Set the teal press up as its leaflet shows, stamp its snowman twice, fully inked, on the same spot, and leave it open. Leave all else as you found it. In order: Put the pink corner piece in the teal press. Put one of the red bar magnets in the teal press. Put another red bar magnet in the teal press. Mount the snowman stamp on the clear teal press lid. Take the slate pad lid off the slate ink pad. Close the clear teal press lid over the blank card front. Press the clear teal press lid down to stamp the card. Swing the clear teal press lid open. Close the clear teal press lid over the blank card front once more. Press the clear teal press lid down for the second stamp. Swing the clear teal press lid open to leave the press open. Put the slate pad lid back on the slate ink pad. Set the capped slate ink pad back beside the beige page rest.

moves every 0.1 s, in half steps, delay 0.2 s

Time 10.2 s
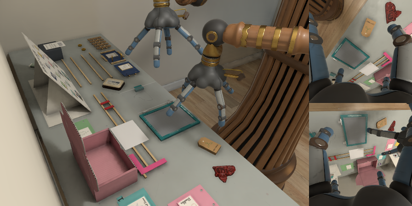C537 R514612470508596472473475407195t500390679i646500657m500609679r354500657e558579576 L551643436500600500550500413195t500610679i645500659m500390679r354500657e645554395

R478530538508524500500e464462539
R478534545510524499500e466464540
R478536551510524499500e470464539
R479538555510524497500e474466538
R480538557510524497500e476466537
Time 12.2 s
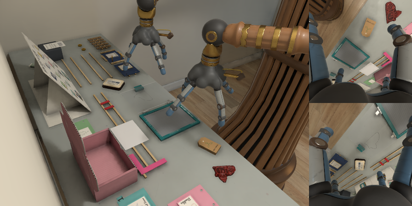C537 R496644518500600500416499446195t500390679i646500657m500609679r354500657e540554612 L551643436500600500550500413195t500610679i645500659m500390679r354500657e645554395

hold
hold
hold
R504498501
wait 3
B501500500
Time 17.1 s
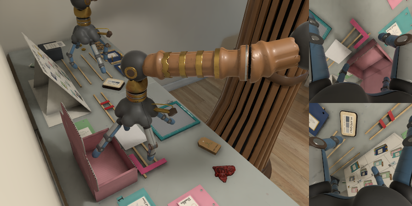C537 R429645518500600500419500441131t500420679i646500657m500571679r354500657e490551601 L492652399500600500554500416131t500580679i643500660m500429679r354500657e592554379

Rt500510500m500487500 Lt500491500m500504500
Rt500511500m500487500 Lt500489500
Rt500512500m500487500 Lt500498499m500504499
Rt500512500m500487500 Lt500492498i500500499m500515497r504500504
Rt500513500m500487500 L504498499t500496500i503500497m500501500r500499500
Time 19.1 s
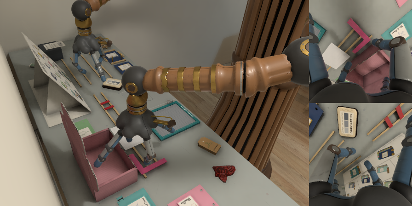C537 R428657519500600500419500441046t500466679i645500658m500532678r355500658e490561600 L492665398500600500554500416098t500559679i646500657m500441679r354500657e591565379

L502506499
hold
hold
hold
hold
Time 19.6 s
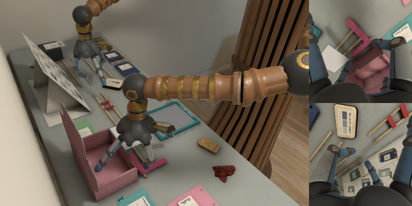C537 R428662519500600500419500441048t500466679i646500657m500534679r354500657e490567601 L492669398500600500554500416098t500559679i646500657m500441679r354500657e592571379

L502516499
L502530499
L502536499502502499500
L502532499
L502524499
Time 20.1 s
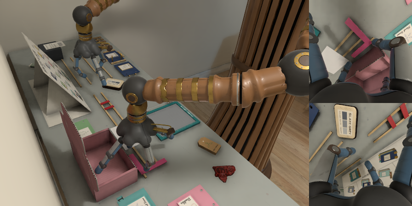C537 R428662519500600500419500441048t500466679i646500657m500534679r354500657e490567601 L492673398500600500554500416098t500559679i646500657m500441679r354500657e591573380

R504498501 L504516501
L504510501
L502506499
hold
hold
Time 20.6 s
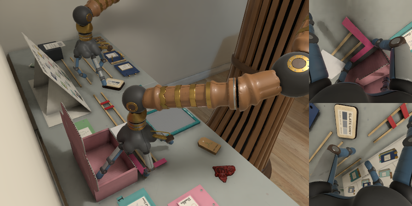C537 R428662519500600500419500441048t500466679i646500657m500534679r354500657e490567601 L492679398501600501554500416098t500559679i646500657m500441679r354500657e590575383

Lt500497500m500502500
Lt500491500m500508500
Lt500488500m500511500
Lt500488500m500511500
Lt500500499i499500501m500503499r501500501
Lt500495498i495500504m500511497r505500504
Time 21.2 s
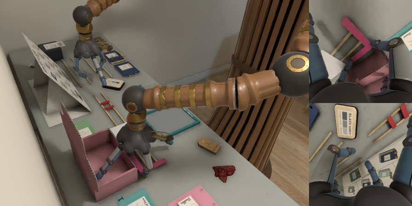C537 R428662519500600500419500441048t500466679i646500657m500534679r354500657e490567601 L492680398500600500554500416087t500552679i646500657m500445679r354500657e590575383

Lt500494498i492500506m500511497r507500506
Li492500506m500512498r508500506
Lt500492498i492500506m500513497r508500506
Li492500506r508500506
Li492500505r508500505
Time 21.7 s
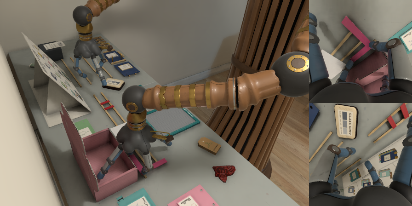C537 R429662519500600500419500441048t500466679i646500657m500534679r354500657e490567601 L492679398500600500554500416079t500548678i639500663m500450679r360500663e590575383

L504498499i492500505m500512497r508500505
L504480499t500494498i492500505m500510497r508500505
L504460501t500495499i493500504m500509498r508500505
L506446506i494500504m500508498r508500504e501478483
L509440514t500496499m500507498r504500502e500476481
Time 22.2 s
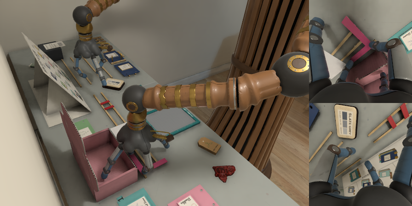C537 R428662519500600500419500441048t500466679i646500657m500534679r354500657e490567601 L492678398500600501554500416079t500548678i627500671m500450679r372500671e591575382

L515434533i501500500r499500499e503480484
L522436558t500496499i503500498m500506499r495500498e505486488
L531446578i505500497r494500497e503494495
L535462592i505500497m500505499r495500497e499504504
L538480601t500497499r497500498e493514513
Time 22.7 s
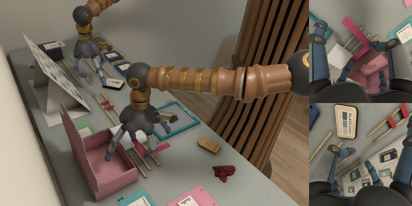C537 R428662519500600500419500441048t500466679i646500657m500534679r354500657e490567601 L494663404500600500554500416079t500549679i623500674m500450679r378500674e594570376

L539498603i503500498r497500498e490522520
L538520601e490530528
L536536594i502500499r498500499e489534533
L530552576i502500499e492536534
L525558559r499500499e494536533
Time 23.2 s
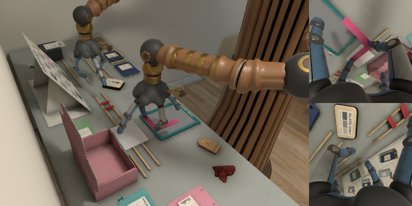C537 R428662519500600500419500441048t500466679i646500657m500534679r354500657e490567601 L504658433500600500554500416079t500549679i629500670m500450679r371500670e594574380

L520548542r499500499e496526526
L513532527
L508514512
hold
L502498499
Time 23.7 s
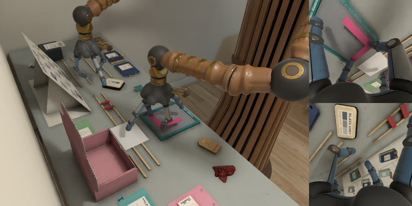C537 R428662519500600500419500441048t500466679i646500657m500534679r354500657e490567601 L510671448500600500554500416079t500549679i631500669m500450679r369500669e593582387

hold
hold
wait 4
L500518500501498502500
L500536500
L501534502498498501500
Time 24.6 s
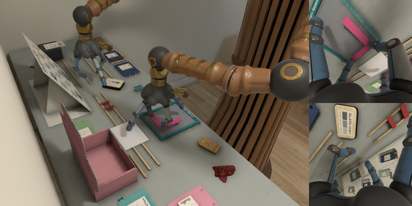C537 R428662519500600500419500441048t500466679i646500657m500534679r354500657e490567601 L510672448500600500554500416079t500549679i631500669m500450679r369500669e593583387

L502524499i501500499r499500500
L503512501t500500499i505500497m500502499r496500497
L502504499t500504500i511500492m500497500r490500493
Lt500507500i513500490m500493500r487500490
Lt500507500i510500492m500492500
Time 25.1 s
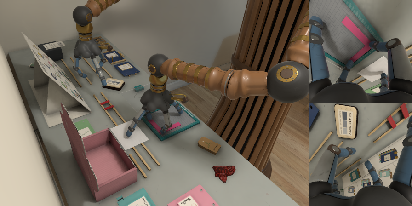C537 R428662519500600500419500441048t500466679i646500657m500534679r354500657e490567601 L509679449500600500555500416079t500549679i632500668m500450679r368500668e593586390

Lt500505500r494500495
Li502500498m500498500
hold
hold
hold
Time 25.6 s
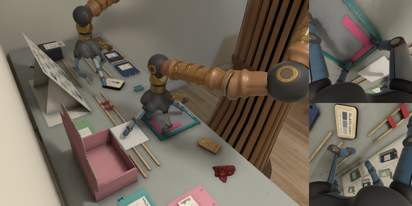C537 R428662519500600500419500441048t500466679i646500657m500534679r354500657e490567601 L509680449500600500555500416094t500557678i646500658m500443679r354500657e593586390

L504484499
L504474505
L501482542
L498496574e461506537
L499512557500502500500
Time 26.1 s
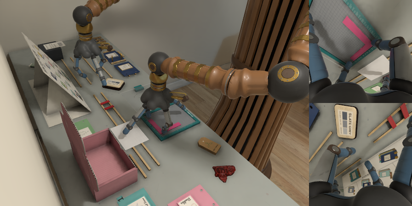C537 R428662519500600500419500441048t500466679i646500657m500534679r354500657e490567601 L509677449500600500555500416094t500557678i646500658m500443679r354500657e593585389

L502520518
L507516489
L509506476
L512502471
L512502473
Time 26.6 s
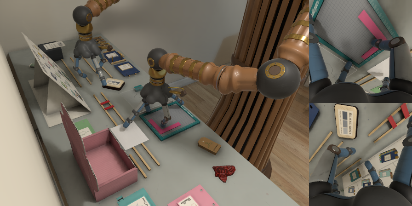C537 R428662519500600500419500441048t500466679i646500657m500534679r354500657e490567601 L509679459500600500554500416095t500557678i646500657m500442679r354500657e589587395

L507502481
L503500489
L501498496
L501498497
Lt500502501
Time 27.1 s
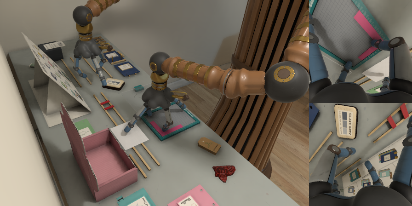C537 R428662519500600500419500441048t500466679i646500657m500534679r354500657e490567601 L510680453500600500554500416093t500556678i646500657m500443679r354500657e592587392

hold
hold
L502478499500498500500
L499460503500494500500t500506501m500498500
L487464500500478500500t500508500m500493500
L473476494500460500500t500506500e485504513
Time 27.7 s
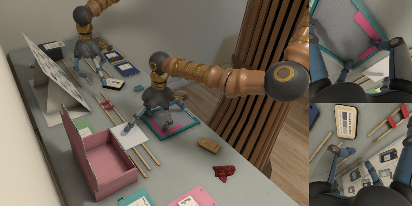C537 R428662519500600500419500441048t500466679i646500657m500534679r354500657e490567601 L510678453500600500555500416094t500557679i646500657m500443679r354500657e592586391

L467486489500450500500e483508520
L465490488500446500500e484510524
L465492488500444500500e485510526
L465492488501446502500e483510526
L465494488501446502500e483510526
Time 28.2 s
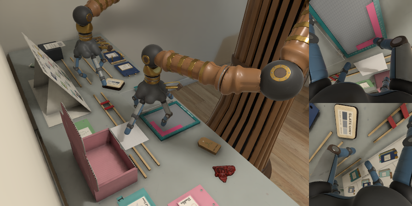C537 R428662519500600500419500441048t500466679i646500657m500534679r354500657e490567601 L503672451500600500582500442108t500564679i646500657m500437679r354500657e589587395

L465496488500446500500e479508527
L463494489498446501500e477504526
L463494489499446503500e477502526
L465494488499446503500e479500526
L465494488501446502500e476498524
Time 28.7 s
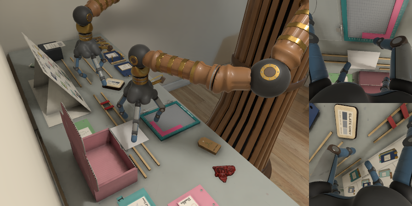C537 R429662519500600500419500441048t500466679i646500657m500534679r354500657e490567601 L493671449501600501599499487108t500564679i646500657m500436679r354500657e585590401

L465494488501448502500
L467494487499450503500
L474496491498460501500
L484496495500472500500
L492496496501486502500
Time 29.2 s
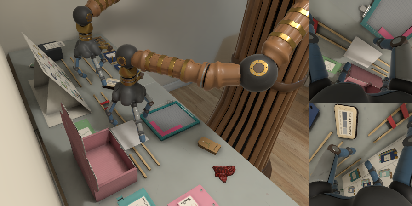C537 R428662519500600500419500441048t500466679i646500657m500534679r354500657e490567601 L481669445500600500590500543108t500564679i646500657m500436679r354500657e579590408

hold
L504498499499500503500
hold
L502498499
R502498499
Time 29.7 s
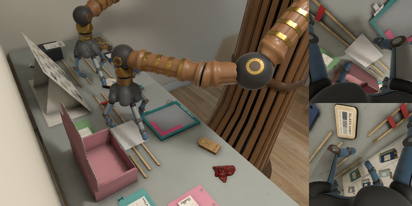C537 R429662519500600500419500441048t500466679i646500657m500534679r354500657e490567601 L479669444500600500584500555108t500564679i646500657m500436679r354500657e578590410

hold
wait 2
L503518497
L503538497
L501546497
L502542499e490500514
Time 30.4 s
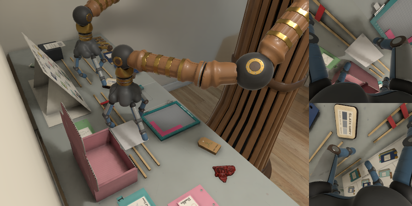C537 R428662519500600500419500441048t500466679i646500657m500534679r354500657e490567601 L479671444500600500584500555108t500564679i646500657m500436679r354500657e578590410

L504532499
L504522499
L504512499
L504504501
L504502501
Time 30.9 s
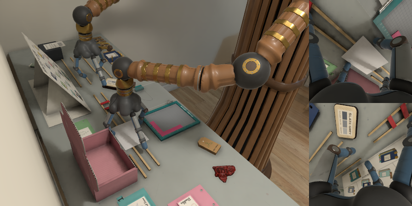C537 R428662519500600500419500441048t500466679i646500657m500534679r354500657e490567601 L478681444500600500584500555108t500564679i646500657m500436679r354500657e577591413

hold
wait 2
L503498501
L503496501t500497500m500502501
Lt500495500m500505501
L504496499t500495500m500505500
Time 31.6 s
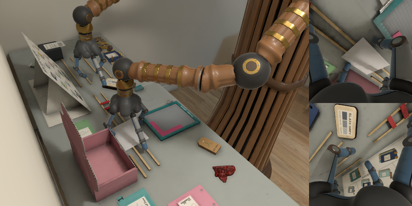C537 R428662519500600500419500441048t500466679i646500657m500534679r354500657e490567601 L478682444500600500584500555108t500564679i646500657m500436679r354500657e577591413

Lt500495500m500506500
Lt500495500m500506500
Lt500496499i498500502m500505499r501500501
Lt500496499i494500505m500506499r504500504
Lt500496499i492500506m500505499r506500505
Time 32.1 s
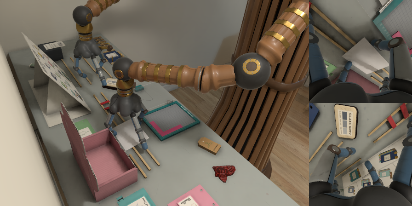C537 R428662519500600500419500441048t500466679i646500657m500534679r354500657e490567601 L478681444500600500584500555092t500556679i646500658m500444679r354500657e577591413

L502496499i492500506r506500505
L502484499i494500505r505500504
L504474499r504500503
L504472499t500501500i499500501m500499500
L502474499i502500499r501500501
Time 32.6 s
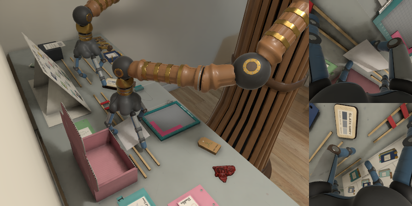C537 R428662519500600500419500441048t500466679i646500657m500534679r354500657e490567601 L478679444500600500584500554083t500552678i636500665m500449678r361500663e577591413

L504484499i504500497r498500499
Li504500497m500499500r497500498
Lt500502501i505500495m500498501r492500493
Li509500492r494500495
Li509500492
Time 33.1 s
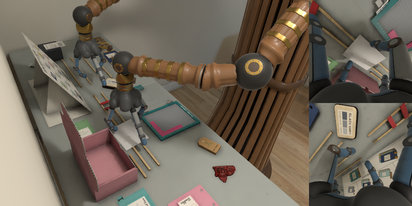C537 R428662519500600500419500441048t500466679i646500657m500534679r354500657e490567601 L479675444500600500584500555085t500552678i638500665m500448678r360500663e578591411

Li507500494m500499500r497500497
hold
L509498503t500503500i503500497m500496500
L529498512t500509500m500491500
L550498512t500509500m500491500
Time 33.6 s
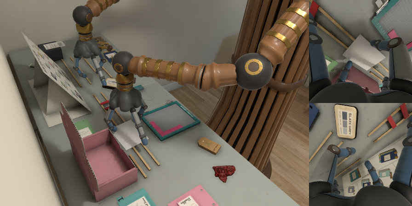C537 R428662519500600500419500441048t500466679i646500657m500534679r354500657e490567601 L479675444500600500584500555089t500554679i645500658m500446679r354500658e578591411

L566496490503500497500i503500497
L572494463504500492500e552518471
L571494438505500490500e547508464
L565496427507500487500e544504465
L561496426507500487500e538500469
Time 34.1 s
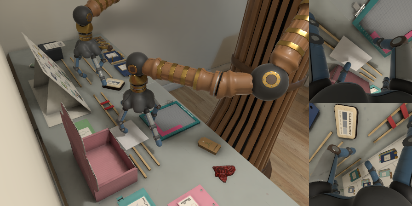C537 R429662519500600500419500441048t500466679i646500657m500534679r354500657e490567601 L494674440502600502584497554107t500564679i643500660m500437679r354500657e590597407

L552500438505500490500e530500476
L531512465e513498489
L513522489501500496500e494500502
L503522501
L496518508
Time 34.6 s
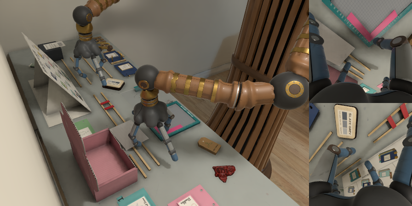C537 R429662519500600500419500441048t500466679i646500657m500534679r354500657e490567601 L506676426509599507583489554108t500564679i643500660m500437679r354500657e602599400

L492510513
L491502518
L490498520
L490498520
L490498520
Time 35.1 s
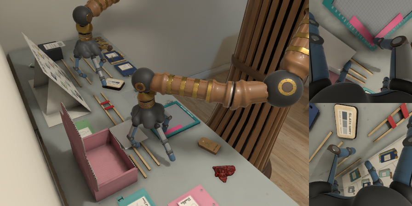C537 R428662519500600500419500441048t500466679i646500657m500534679r354500657e490567601 L504679430510599507583488554108t500564679i643500660m500437679r354500657e599599402

L490498520
L490498520
L492494515
L498478507
L497466505499500503500e489486491
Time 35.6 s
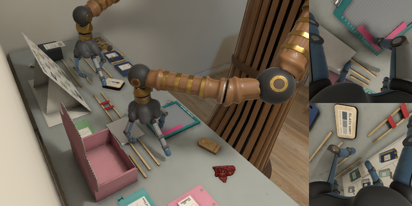C537 R428662519500600500419500441048t500466679i646500657m500534679r354500657e490567601 L500679435510599506583488554108t500564679i643500660m500437679r354500657e594598405

L480466517497498505500
L462472533496496508500
L452478547493494511500
L445484547493492511500
L443486531495494510500
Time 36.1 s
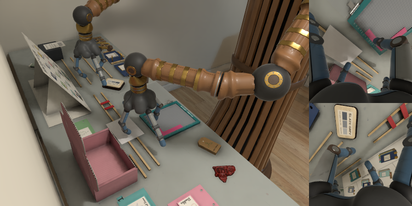C537 R429662519500600500419500441048t500466679i646500657m500534679r354500657e490567601 L493672441506600504582493556108t500564679i643500660m500436679r354500657e590596405

L445488513496498508500
L455492497
L470494491e468476504
L487494492
L499496496
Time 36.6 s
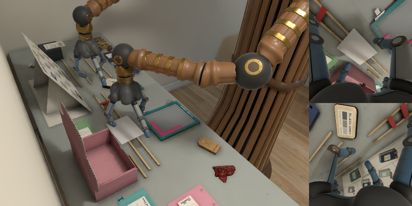C537 R428662519500600500419500441048t500466679i646500657m500534679r354500657e490567601 L478669446501600500581499559108t500564679i643500660m500436679r354500657e578591412

hold
hold
hold
hold
hold
hold
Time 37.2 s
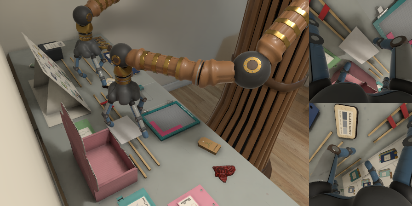C537 R428662519500600500419500441048t500466679i646500657m500534679r354500657e490567601 L477669445500600500581500559108t500564679i643500660m500436679r354500657e576589411

hold
L503518497
L505538496
L505546496
L503542497499502503500
L504534499
L504522499
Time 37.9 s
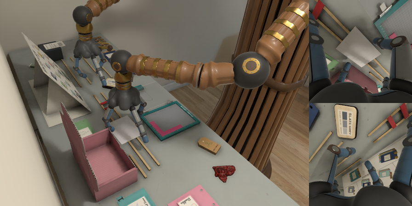C537 R428662519500600500419500441048t500466679i646500657m500534679r354500657e490567601 L477675445500600500581500559108t500564679i643500660m500436679r354500657e576591413

L504512499
L504504499
hold
hold
L504498499
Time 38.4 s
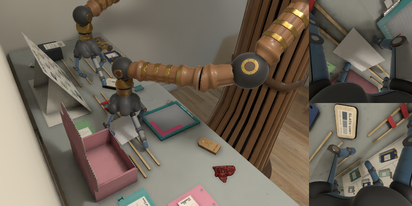C537 R428662519500600500419500441048t500466679i646500657m500534679r354500657e490567601 L477682445499600500581501558108t500563679i643500660m500436679r354500657e577592415

L504496499t500497500i503500497m500503500
Lt500495500m500505500
Lt500495500m500505500
L503496501t500495500i503500497m500505500
Lt500495500m500505500
Lt500497499i503500497m500504499r501500501
Lt500496499i500500499m500506499r506500505
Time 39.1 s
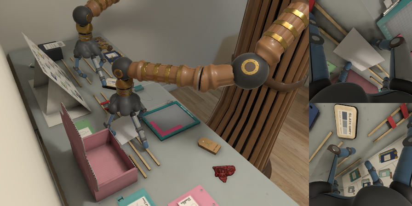C537 R428662519500600500419500441048t500466679i646500657m500534679r354500657e490567601 L478681445500600500581501558097t500558679i643500661m500441679r354500657e577592415

Li499500501m500505499r507500506
L504494499i499500501r508500506
L506478498500502500500t500498500i499500500m500503500r508500506e494488494
L511464501500506500500m500501500e496486487
L526470509500524500500t500500501i500500499r502500502e507496483
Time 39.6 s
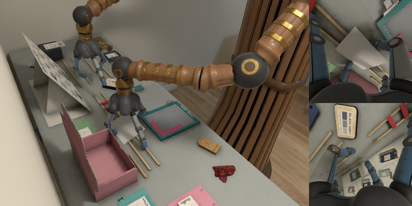C537 R428662519500600500419500441048t500466679i646500657m500534679r354500657e490567601 L478681445500600500581501558085t500553678i639500663m500448678r360500663e577592415

L545484517501544497500i499500501m500499500r499500499e519506479
L557490520501552496500t500501500i501500500r497500498e523506478
L559492519499554496500i501500499m500498501r496500497e523502478
L559494521499556498500t500501500i502500498r495500497e523500478
L559496521501558496500i503500498r496500497e520500477
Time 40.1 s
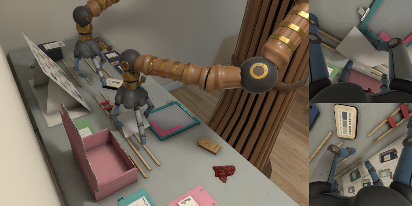C537 R428662519500600500419500441048t500466679i646500657m500534679r354500657e490567601 L486675448500600500594500533084t500552679i638500664m500449678r364500666e582593409

L559494521501556496500e516496478
L559494521499556496500i502500498r498500498e514494477
L559494521499556496500i501500499e512490477
L559494521501556496500e509488476
L557494520501556496500r499500499
